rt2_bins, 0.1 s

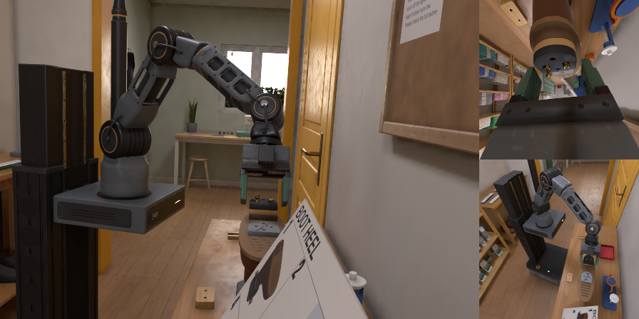R 526 -294 209, 10 -50 -86, 98 18 1, 72. Base. Camera 637 -1035 390, -21 97 -14, 97 22 5

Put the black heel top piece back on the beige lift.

0 129 128 138 130 125 123 130 128 128 128
